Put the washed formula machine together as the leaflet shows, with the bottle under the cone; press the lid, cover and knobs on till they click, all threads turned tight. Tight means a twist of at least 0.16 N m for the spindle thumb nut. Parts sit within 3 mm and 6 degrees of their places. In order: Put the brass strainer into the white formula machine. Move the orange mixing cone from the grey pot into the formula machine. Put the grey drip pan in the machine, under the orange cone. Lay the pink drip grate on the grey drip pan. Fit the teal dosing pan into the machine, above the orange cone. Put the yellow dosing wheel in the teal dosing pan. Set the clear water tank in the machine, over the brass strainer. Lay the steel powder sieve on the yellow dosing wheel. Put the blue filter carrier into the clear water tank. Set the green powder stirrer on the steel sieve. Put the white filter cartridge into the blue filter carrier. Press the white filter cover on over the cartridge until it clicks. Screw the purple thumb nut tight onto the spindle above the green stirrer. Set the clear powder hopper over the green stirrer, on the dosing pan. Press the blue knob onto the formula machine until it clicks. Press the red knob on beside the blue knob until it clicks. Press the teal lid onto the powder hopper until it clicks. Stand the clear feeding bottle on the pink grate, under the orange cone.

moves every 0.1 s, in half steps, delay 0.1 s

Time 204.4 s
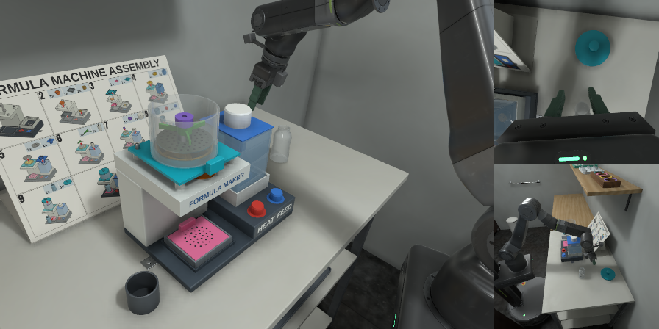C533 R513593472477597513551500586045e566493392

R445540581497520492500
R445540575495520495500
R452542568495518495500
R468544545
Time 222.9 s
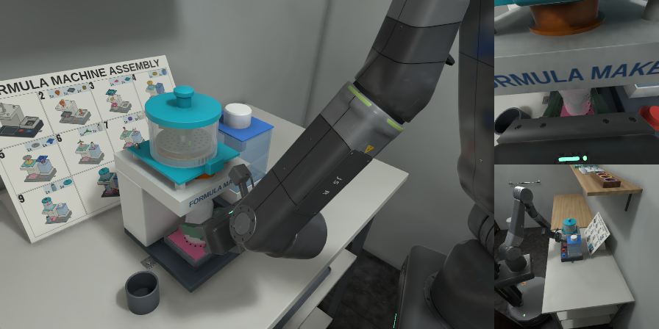C533 R486610370435550557566500575048e547489332

hold
hold
R501504504
R499508506
R499508504
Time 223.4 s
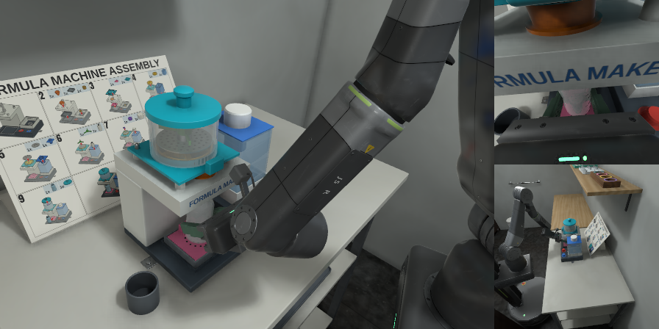C533 R487611370435550557566500575048e547489332

R500506500
R502502500
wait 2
R502500500498500500523
hold
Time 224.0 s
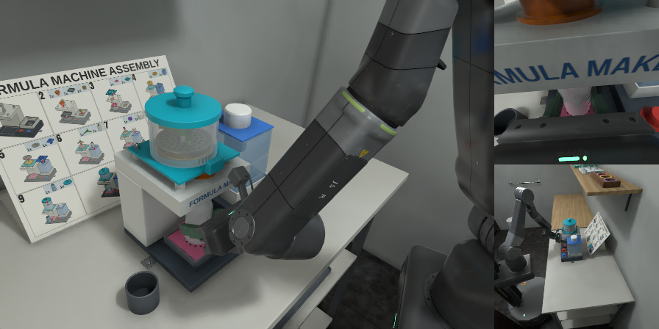C533 R486612371435550557566500575048e545491332

hold
hold
hold
hold
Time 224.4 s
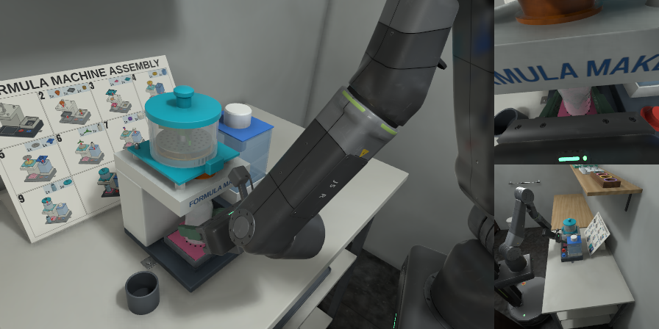C533 R486612370435550557566501575067e546491332

R502498502
hold
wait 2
R517492489
R531484475
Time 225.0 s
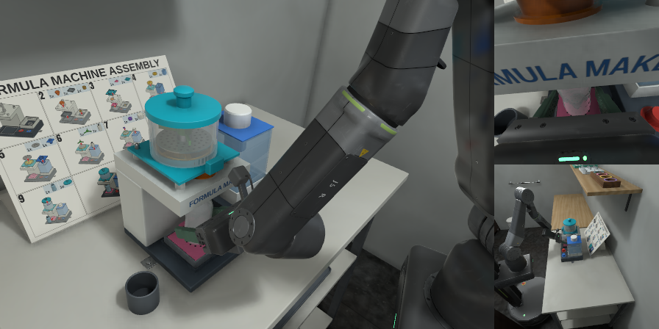C533 R486612371435550557566501575071e546490333

R543472463
R550464458500500500538
R556456455
R557448451
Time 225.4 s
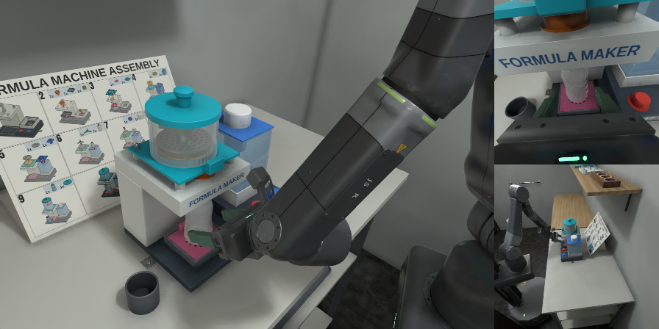C533 R494607363435550557566501575071e554485328

R558442453
R554438455
R549438460
R543442465
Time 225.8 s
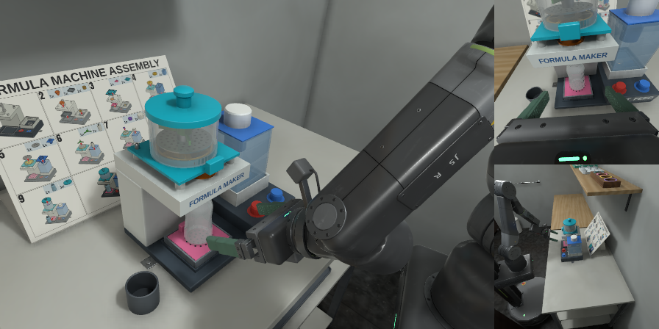C533 R506595353435550557566501575109e574475327

R532456473
R522470483
R511484490
R504494497
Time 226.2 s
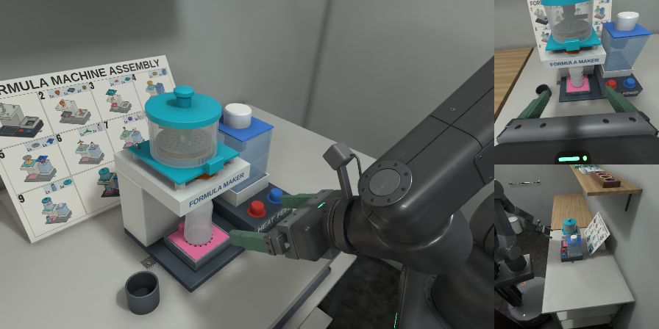C533 R514585346435550557566501575109e590471330

R500498500
hold
hold
hold
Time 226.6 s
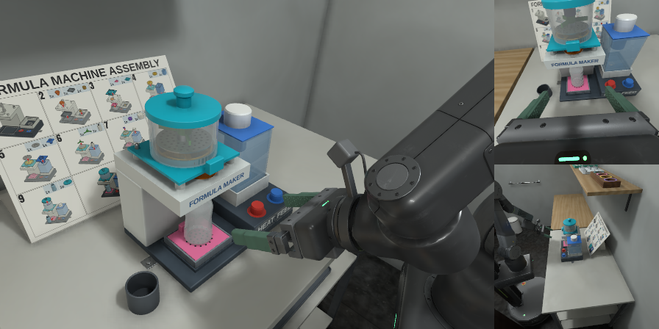C533 R514584346435550557566501575109e592470330

hold
R500500502
hold
hold
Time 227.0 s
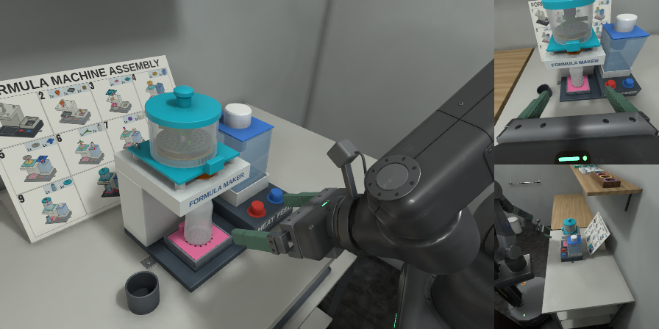C533 R514584346435550557566501575109e592470330

R500500500
done
